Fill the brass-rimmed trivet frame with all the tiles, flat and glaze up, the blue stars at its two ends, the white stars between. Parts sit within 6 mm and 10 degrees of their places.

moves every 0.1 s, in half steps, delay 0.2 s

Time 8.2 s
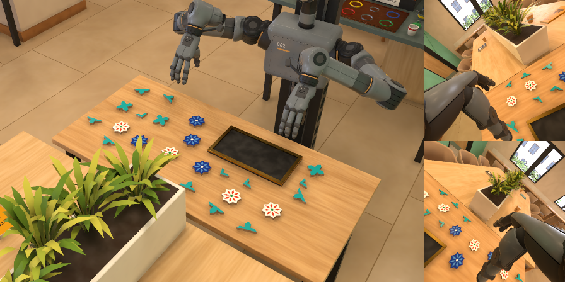C542 R490756628500600500454500411096t517487622i529606624m506607625r482607621e481759723 L576762567500600501546499589096t517513622i529394623m506393625r482393621e667756602

hold
R500496500 L500496500
R500488500e500488500 L500488500e500488500
R500478500e499476501 L500478500e501476501
R501466501e500466503 L501466501e503468500
R501458501e500460500 L501458501e500460500
R500448500e501456496 L500450500e499456499
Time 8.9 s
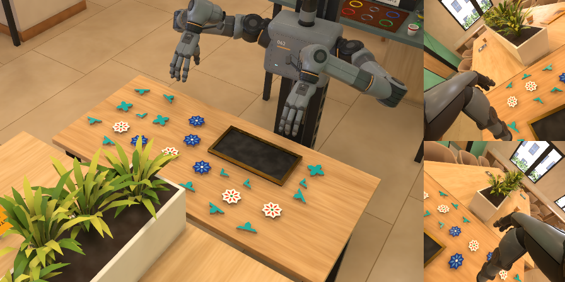C542 R490753628500600500454500411096t517487622i529606624m506607625r482607621e481756723 L576758566500600501546499589096t517513622i529394623m506393625r482393621e667754602

R500448500e500456494 L500448500e497454500
R500456500e500458497 L500454500e499456499
R500460500e499460501 L500460500e500458500
R500456500e500456500 L500458500e500458500
R500456500e500456500 L500456500e500456500
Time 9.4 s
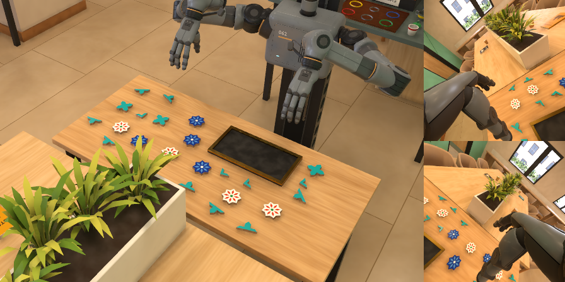C542 R490739628500600500454500411096t517487622i529606624m506607625r482607621e481744722 L576745567500600501546499589096t517513622i529394623m506393625r482393621e667742602

R501458501e500456500 L500456500e500456500
R501458501e500456503 L500458500e501458501
R500464500e500464500 L501464501e501464501
R500466500e500470497 L501468501e500470500
R500470500e500470500 L500470500e500470500
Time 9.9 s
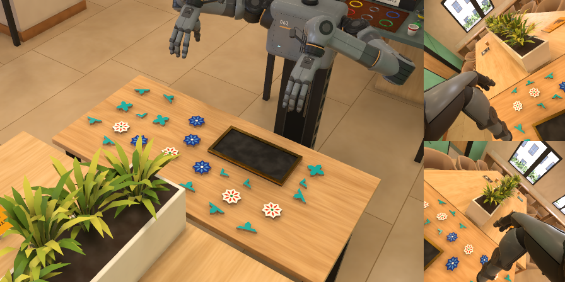C542 R490728628500600500454500411096t517487622i529606624m506607625r482607621e481732722 L576733567500600501546499589096t517513622i529394623m506393625r482393621e667730602

R500470500e499468501 L500470500e500470500
R500464500e500462500 L500464500e500464500
R500460500e500462500 L500462500e500462500
R501462501e500464500 L501462501e500464500
R500466500e500464500 L500464500e500464500
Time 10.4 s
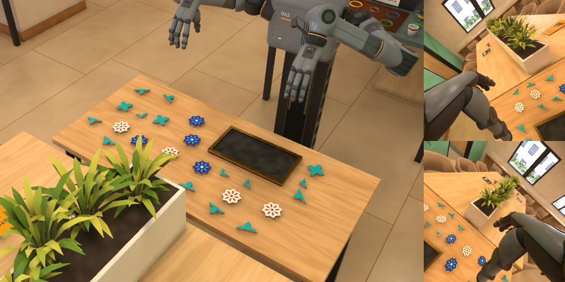C542 R490718628500600500454500411096t517487622i529606624m506607625r482607621e481723722 L576724567500600501546499589096t517513622i529394623m506393625r482393621e667721602

R500466500e499464501 L500466500e500464500
R500468500e499462504 L500468500e503462500
R500474500e499466507 L500474500e504466501
R501484501e499480504 L501484501e501480501
hold
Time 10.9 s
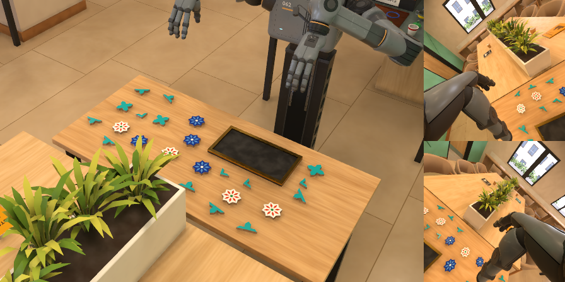C542 R490709628500600500454500411096t517487622i529606624m506607625r482607621e481713723 L576714567500600501546499589096t517513622i529394623m506393625r482393621e667710602

hold
hold
hold
L500498500
B502500499
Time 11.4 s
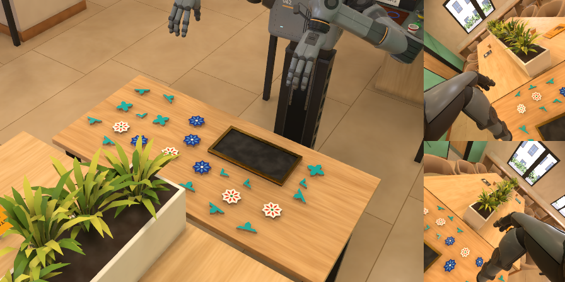C542 R490708628500600500454500411096t517487622i529606623m506607625r482607621e481710723 L576713567500600501546499589096t517513622i529394623m506393625r482393621e667708602

B511500493
B526500483
B539499474
R485508486 B547499468
B551498467
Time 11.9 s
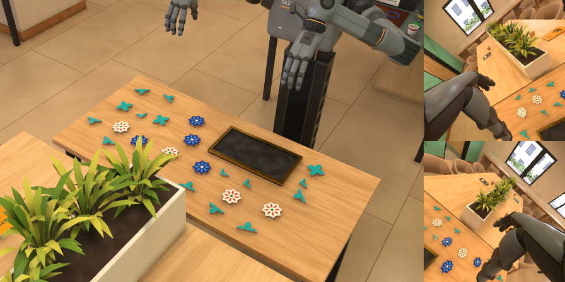C542 R486707627499600499451499413096t517487622i529606624m506607625r482607621e479710721 L570712563500600500549500587096t517513622i529394623m506393625r482393621e663708596

L494500500 B550498469
B543499474
B531499483
R511494505 L511494505 B517500491
R511494505
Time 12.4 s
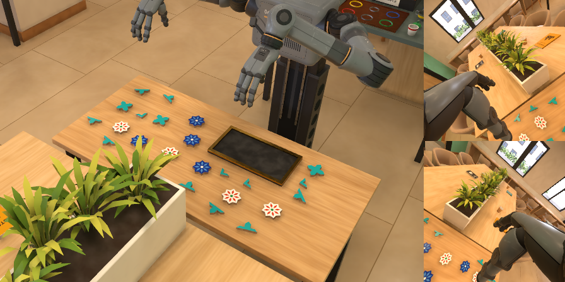C542 R460708618500600500442501419096t517487622i529606623m506607625r482607621e467710715 L536714545501600501559499581096t517513622i529394623m506393625r482393621e634708568

hold
hold
hold
hold
hold
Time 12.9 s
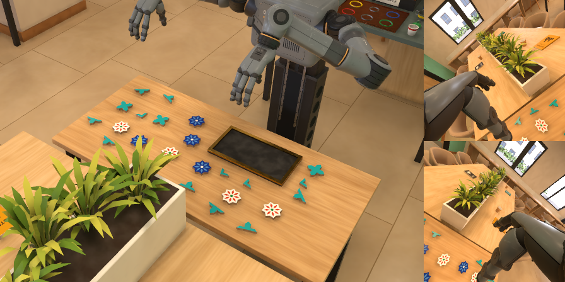C542 R460707618500600500441500419096t517487622i529606623m506607625r482607621e465710713 L536713544500600501559499581096t517513622i529394623m506393625r482393621e630708564

hold
hold
hold
hold
L497504498
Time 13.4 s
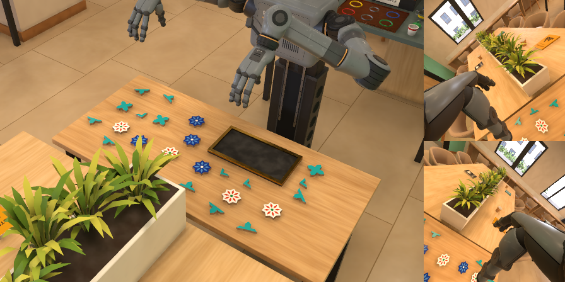C542 R459708618500600500441500419096t517487622i529606623m506607625r482607621e465710713 L535713544500600501559499581096t517513622i529394623m506393625r482393621e630708564

L489522495501506498500
L477552494503516495500e485532497
L464586492505528493500e481554496
L453622491505536493500e478572499
L447654495505544493500e477594505
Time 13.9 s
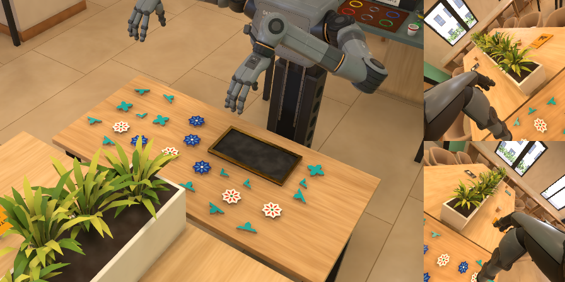C542 R459708618500600500441500419096t517487622i529606623m506607625r482607621e465710713 L531721543503600502566496575096t517513622i529394623m506393625r482393621e629711564

L449678503505550496500e480610515
L452696515503550500500e483622527
L459702530502550504500e488626541
L470700545501548506500e493622551
L479688554499544509500e500612559
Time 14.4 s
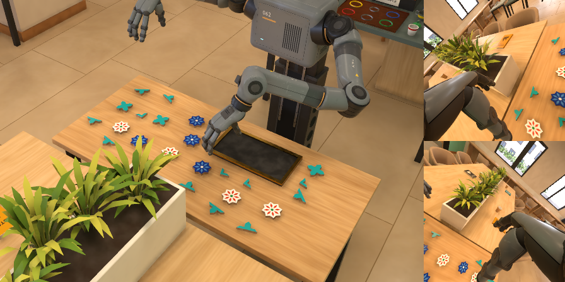C542 R459708618500600500441500419096t517487622i529606623m506607625r482607621e465710713 L518768544509600504591490539096t517513622i529394623m506393625r482393621e622737567

L486666558497538510500e503596561
L493636559496530509500e504578560
L497602549497520508500e506558551
L499568536497512505500e505538535
L500534517498506503500e503518517
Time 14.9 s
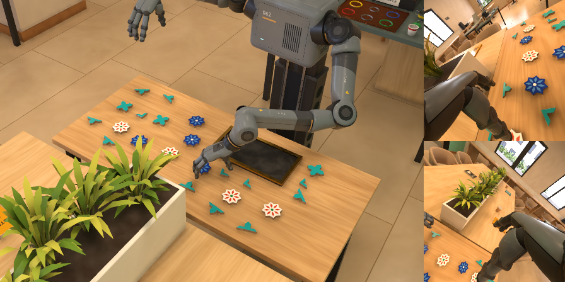C542 R459708618500600500441500419096t517487622i529606623m506607625r482607621e465710713 L513812559502600501600498505096t517513622i529394623m506393625r482393621e622765582

Le501506506
L500500500
hold
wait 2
Lm500512501r501507501
Lm500543489r503532498
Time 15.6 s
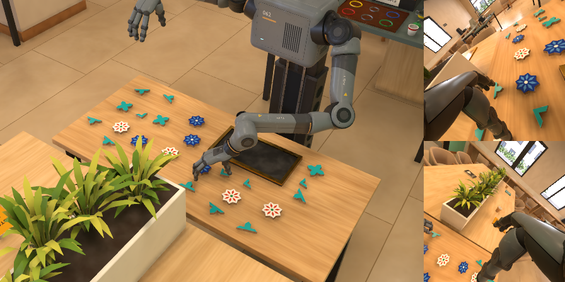C542 R459708618500600500441500419096t517487622i529606623m506607625r482607621e465710713 L513819563500600500600500501096t517513622i529394623m506393625r482393621e622771587

Li500501500m500559465r505561475
Lm500545456r504557450
Lm500521466r502532453
hold
Lm500502493r500501492
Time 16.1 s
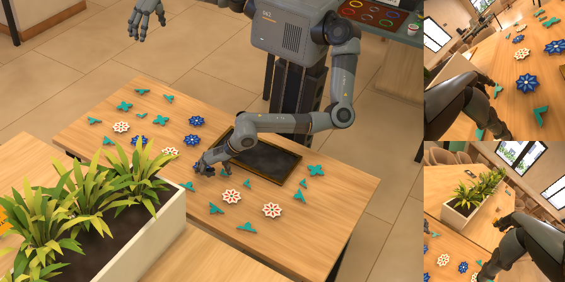C542 R459708618500600500441500419096t517487622i529606623m506607625r482607621e465710713 L513819563500600500600500501072t517513622i529395624m506454587r487459586e622770587

Lm500500495r500500495
Rm500499500 Lr500499496
Rm500488501r501494501
Rm500457489r503467498
Ri500499500m500442465r505439475
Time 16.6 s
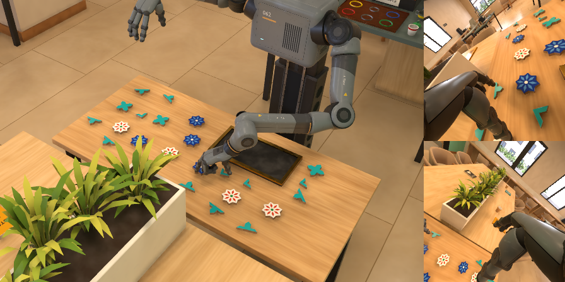C542 R459708618500600500441500419096t517487622i529606623m506606625r482607621e465710713 L513819563500600500600500501071t517513622i529395624m506456575r487460567e622770587

Rm500456456r504445454
Rm500479466r502469451
Rr500492473
Rm500498493r500498491
Rm500500495r500500495
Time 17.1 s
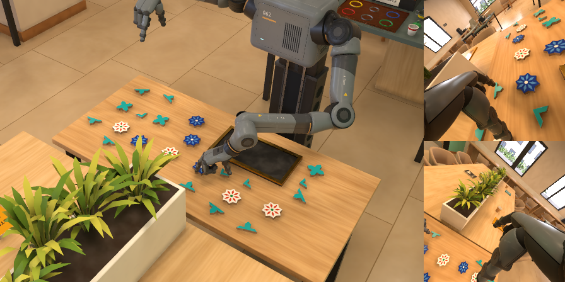C542 R459708618500600500441500419071t517487622i529605624m506545581r487541574e465710713 L513819563500600500600500501071t517513622i529395624m506456575r487460567e622770587

R496506502500502500500t500505501i499490501 L497500500500502500500t500495501i499510501
R489518505500506500500t500510502i499485501 L493504500500504500500t500490502i499515501
R477538511500514500500t500510501i499485497 L480510501500508500500t500490501i499515497
R462566519500522500500t500511500i499487490 L467520501500514500500t500489500i499513490
R448588525500530500500t500511494i499487485 L456524500500518500500t500489494i499513485
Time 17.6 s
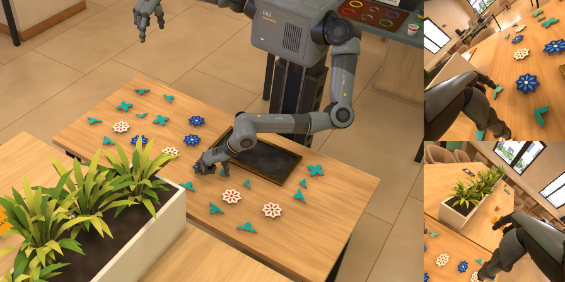C542 R458711618500600500438500422058t517494623i528593625m506544575r487540567e465711714 L512820563500600500600500499058t517506623i528407625m506456575r487460567e621770587

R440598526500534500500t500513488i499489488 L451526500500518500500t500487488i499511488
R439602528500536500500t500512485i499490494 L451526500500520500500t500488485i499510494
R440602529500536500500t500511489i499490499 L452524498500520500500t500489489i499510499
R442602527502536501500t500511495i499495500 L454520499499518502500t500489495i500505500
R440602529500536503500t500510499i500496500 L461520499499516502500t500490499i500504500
